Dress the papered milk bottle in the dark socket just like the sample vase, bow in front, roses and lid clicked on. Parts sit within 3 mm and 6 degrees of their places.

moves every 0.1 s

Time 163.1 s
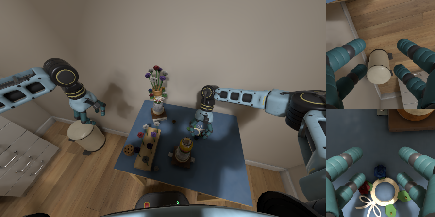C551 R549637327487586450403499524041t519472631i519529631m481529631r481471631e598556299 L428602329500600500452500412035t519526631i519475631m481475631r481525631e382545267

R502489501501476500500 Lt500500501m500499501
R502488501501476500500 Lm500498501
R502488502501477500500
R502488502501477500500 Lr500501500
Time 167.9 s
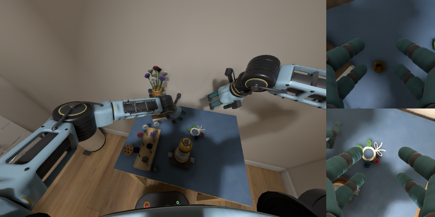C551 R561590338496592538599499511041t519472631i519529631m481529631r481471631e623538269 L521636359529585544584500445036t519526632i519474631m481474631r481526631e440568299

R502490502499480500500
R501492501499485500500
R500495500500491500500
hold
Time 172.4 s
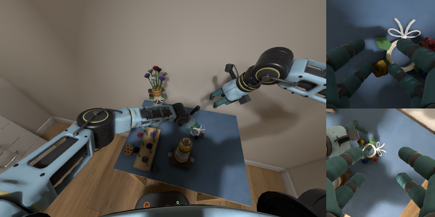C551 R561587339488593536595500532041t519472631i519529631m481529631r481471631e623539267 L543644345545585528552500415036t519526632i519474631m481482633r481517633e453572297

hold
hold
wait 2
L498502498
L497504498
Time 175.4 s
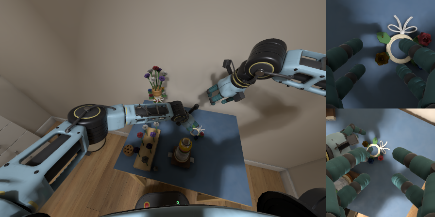C551 R556582337495594535599500515030t519476630i519522630m481523630r481478630e620533273 L538638343543585529555500416041t519529632i519471631m481472631r481528631e446569299

R474493483497523501500 L455464484498490502500e454476506
R475501479497523502500 L451462482497489503500
R476505476497523502500i500501500 L450462481497488503500
R476508475497523502500 L450462481497488503500
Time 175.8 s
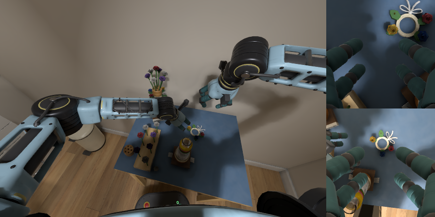C551 R548581331503595532599502487035t519474631i519525631m481526631r481475631e615528280 L522625338537587532565500424041t519529632i519471631m481472631r481528631e430561300

R475509474497523502500e480486519 L449463483497488503500e457477492
R475509474497523502500e478485519 L447464489497488503500e458476489
R475508475497523502500 L445467495497488503500e459477486
R475508475497523502500 L443471505496487503500
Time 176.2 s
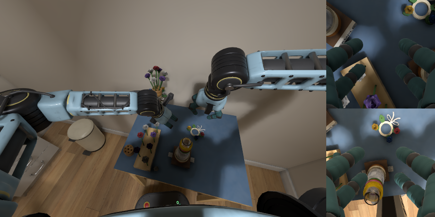C551 R539585322509596527591503459036t519474631i519526631m481526631r481475631e607523287 L504612334530589535576500435041t519529632i519471631m481472631r481528631e414552296

R475508475497523502500 L442476512496487503500
R476509474497523503500 L440481514496487503500
R476509475497523503500 L439485510496488503500
R476509475497523503500 L437490502496488502500e463492471
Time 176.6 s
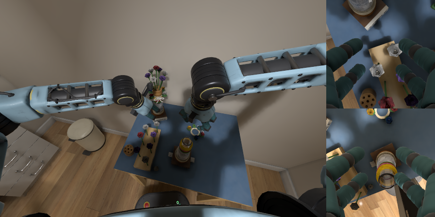C551 R531588313513597521576504435036t519474631i519526631m481526631r481475631e598520293 L483605338522591535585500447041t519529632i519471631m481472631r481528631e401548289

R476508474497523502500 L436493494497488502500e463493467
R476508474497523502500 L436496489497488502500e465494463
R476509474497523502500 L436497487496488502500
R477509475497523503500 L436498487496488502500
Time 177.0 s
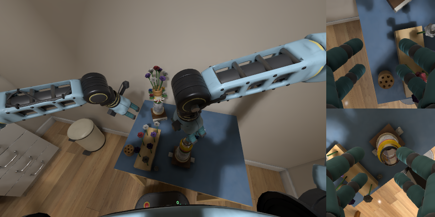C551 R522591305515598513555503416036t519474631i519526631m481526631r481475631e588518299 L461603336516593534592499460041t519529632i519471631m481472631r481528631e388546276

R477509476497523503500 L436498486496487502500
R478510477497523503500e474498509 L437498486496488502500
R480513478497523503500 L439497486496488502500
R482517481498523503500 L448498488497490502500
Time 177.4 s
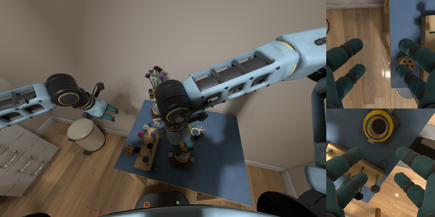C551 R514595296515599506529501404036t519474631i519526631m481526631r481475631e578518302 L438602331509594532596499474041t519529632i519471631m481472631r481528631e379547260

R485522484499523503500 L460498491498492502500
R487526488500523503500 L477499495
R489530491501523504500 L490499498499498501500
R490531492501523504500
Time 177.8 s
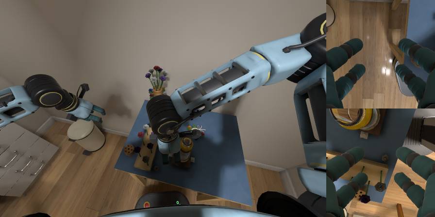C551 R509604292513599501501501400036t519474631i519526631m481526631r481475631e571521305 L428602329506595530598500481041t519529632i519471631m481472631r481528631e377547253

R490532492501523504500
R489532492501523504500
R489532492501523504500
R490531492501523504500
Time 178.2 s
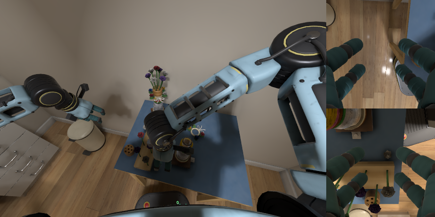C551 R504616289509600499472502404036t519474631i519526631m481526631r481475631e565526308 L427602329506595530598500481041t519529632i519471631m481472631r481528631e377547253

R490531492501523504500
R490532492502522504500
R490532492502523504500e480517503
R489531492501523504500
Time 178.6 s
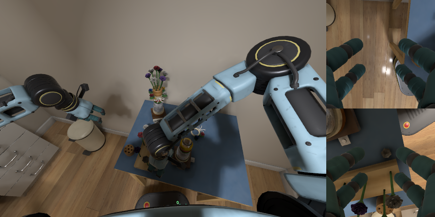C551 R500627287504600499447502415036t519474631i519526631m481526631r481475631e559532310 L428602329506595530598500481041t519529632i519471631m481472631r481528631e377547253

R490530492501522503500
R492526493501519503500
R494520494501515503500
R497511497501509502500
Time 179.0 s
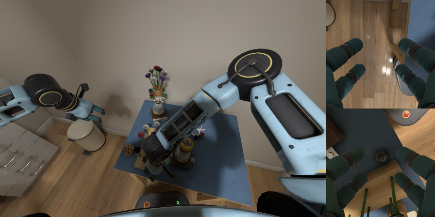C551 R497637285501600500428500431036t519474631i519526631m481526631r481475631e554538310 L428602329506595530598500481041t519529632i519471631m481472631r481528631e377547253

R499505498
hold
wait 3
L502499499
R503499499 L503499499
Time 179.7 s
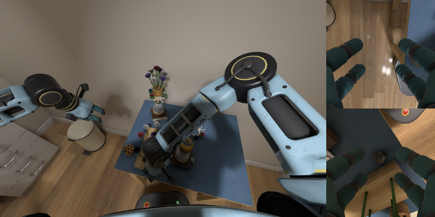C551 R496638284500600500425500433036t519474631i519526631m481526631r481475631e553539311 L428602329506595530598500481041t519529632i519471631m481472631r481528631e377547253

hold
hold
R501500500
hold
R501500499
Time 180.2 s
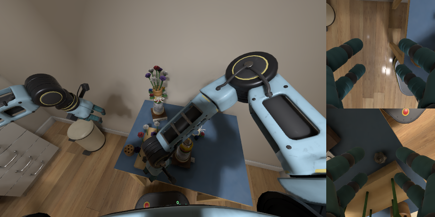C551 R497638285500600500425500433036t519474631i519526631m481526631r481475631e554539311 L428602329506595530598500481041t519529632i519471631m481472631r481528631e377547253

R501502499
R502511499e501514501
R502522500e503527502
R502529500e507535502
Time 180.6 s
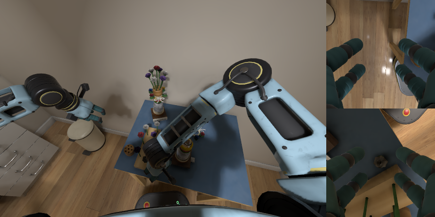C551 R497643285500600500425500433036t519474631i519526631m481526631r481475631e554543311 L428602329506595530598500481041t519529632i519471631m481472631r481528631e377547253

R502530499e507538500
R502525499e506530499
R501518499e505524498
R501510499
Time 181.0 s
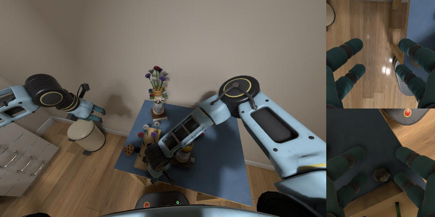C551 R497652285500600500425500433036t519474631i519526631m481526631r481475631e556555311 L428602329506595530598500481041t519529632i519471631m481472631r481528631e377547253

hold
R501500499
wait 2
Rm500492500r500507500
Rm500494501r500507501
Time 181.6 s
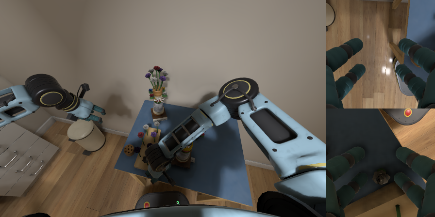C551 R497652285500600500425500433036t519474631i519526631m481525631r481476631e556556311 L428602329506595530598500481041t519529632i519471631m481472631r481528631e377547253

Rm500494501r500507501
Rm500493500r500507500
Rm500492500r500509499
Rm500491499r500509499
